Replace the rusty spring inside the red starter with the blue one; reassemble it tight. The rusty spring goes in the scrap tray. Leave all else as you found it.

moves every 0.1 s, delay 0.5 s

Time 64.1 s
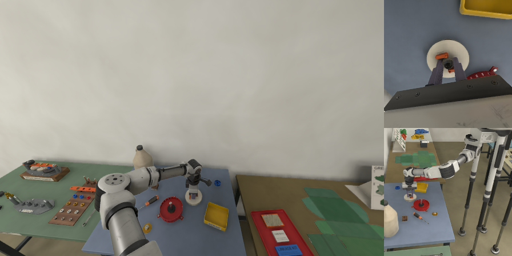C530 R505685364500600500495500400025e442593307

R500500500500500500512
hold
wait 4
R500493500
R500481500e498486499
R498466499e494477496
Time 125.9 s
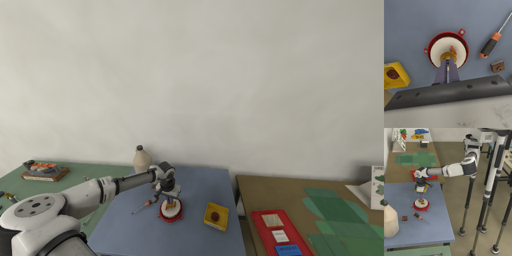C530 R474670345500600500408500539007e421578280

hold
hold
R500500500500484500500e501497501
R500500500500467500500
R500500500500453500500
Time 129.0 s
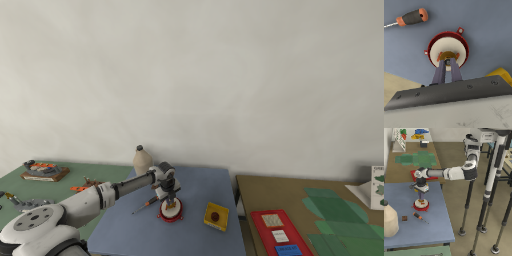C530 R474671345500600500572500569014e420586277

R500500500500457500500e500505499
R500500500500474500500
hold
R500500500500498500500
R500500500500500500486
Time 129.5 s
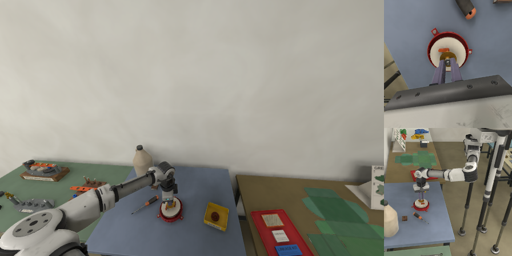C530 R474670345500600500478500598014e419588276

hold
hold
hold
hold
hold
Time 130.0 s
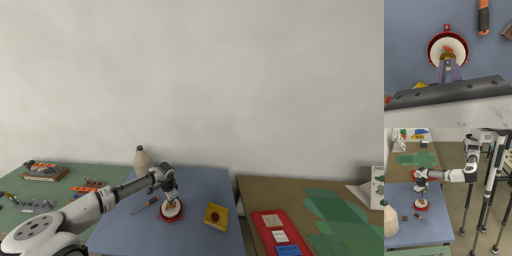C530 R474671345500600500441500581014e419590276

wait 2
R500501500500516500500
R500501500500533500500e500495501
R500501500500547500500
R500501500500554500500e501492503
R500501500500558500500
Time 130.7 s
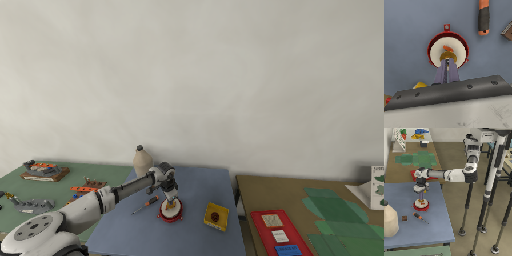C530 R474671345500600500441500581007e419590276

R500501500500559500500e501493503
R500501500500560500500
R500501500500560500500e500492501
R500501500500559500500
R500501500500559500500e501494502
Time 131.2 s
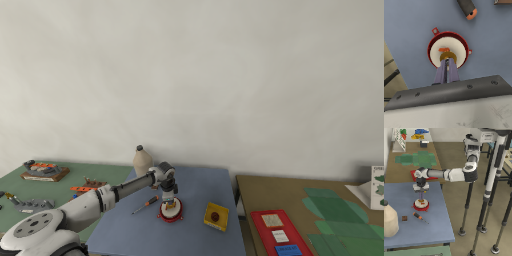C530 R474670345500600500495500600007e419588277

R500501500500559500500
R499501500500560500500e500494500
R499501500500560500500
R499501500500559500500e501494502
R499501500500559500500
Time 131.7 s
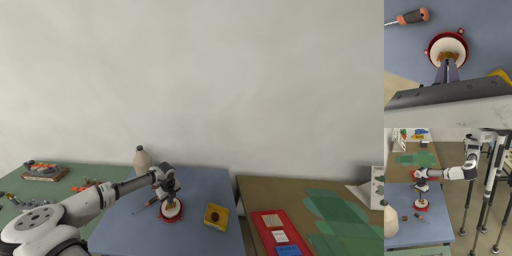C530 R474671345500600500578500563007e420585278

R499501500500559500500e500494500
R499501500500559500500
R499501500500560500500e500496500
R499501500500560500500
R499501500500559500500e500495500
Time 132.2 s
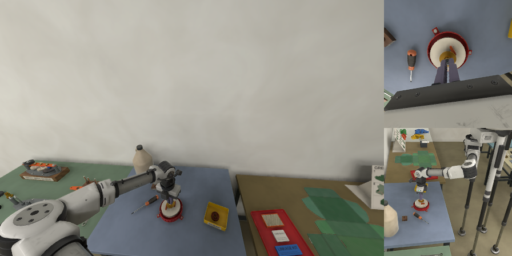C530 R474670345500600500590500456007e420582278

R499501500501559500500
R499501500501559500500e501496501
R499501500500559500500
R499501500500559500500e502496503
R499501500500560500500
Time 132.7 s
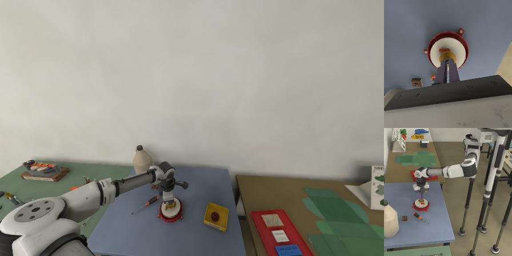C530 R474671345500600500507500400007e420581279

R499501500500560500500e501497501
R499501500500559500500
R499501500501558500500e502497502
R499501500501552500500
R499501500500543500510
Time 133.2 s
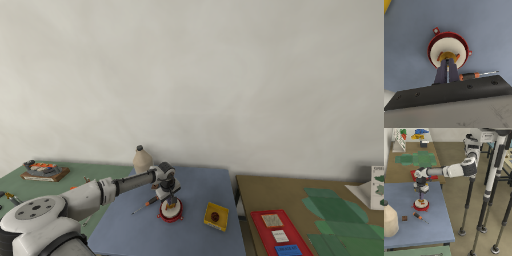C530 R474671345500600500418500443007e421579279

R500501500500526500507
hold
hold
hold
hold
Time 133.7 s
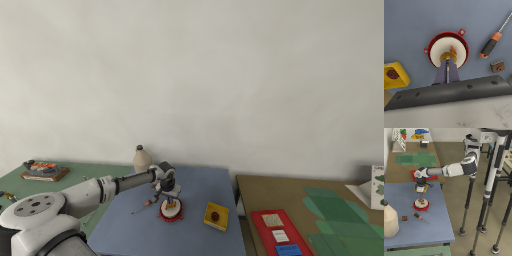C530 R474670345500600500408500539007e421577280

hold
hold
R500500500500484500500e500498500
R500500500500467500500
R500500500500453500500e500499500
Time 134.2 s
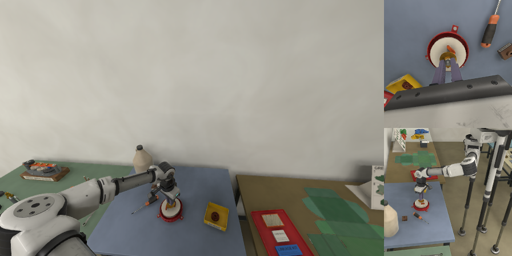C530 R474670345500600500419500559014e421578279

R500500500500446500500
R500500500499442500500
R500500500499441500500e499503499
R500500500500440500500
R500500500500440501500e499500499
R500500500500441500500
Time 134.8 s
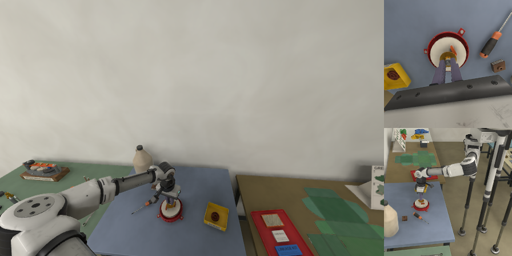C530 R474670345500600500403500524014e421578279

R500500501500441500500e500501500
R500500500500441500500
R500500500500441500500e500501500
R500500500500440500500
R499500500499440500500e500502500
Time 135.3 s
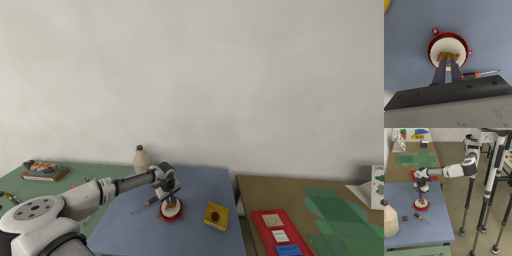C530 R474670345500600500430500429014e421579279

R500500500499441500500
R500499500500441500500
R500500500500441500500e500504500
R499501500500440500500
R500500500500440500500e500502500
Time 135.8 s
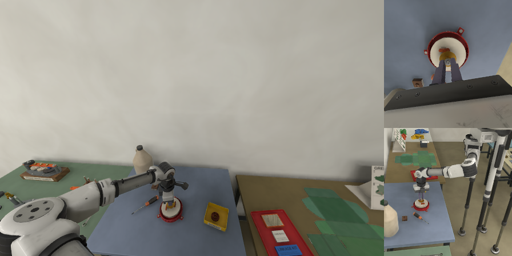C530 R474671345500600501525501403014e420581279

R500500500500441500500
R500500500499441500500e500504500
R500501500499441500500
R500500500500440500500e499504498
R500499500500440500500
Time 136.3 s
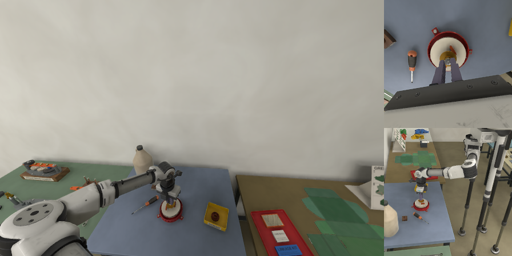C530 R474671345500600500596500472014e420583278

R500499500500441500500e499504499
R500500500500441500500
R500501500500441500500
R500501500500442500500e500508499
R500500500500448500500
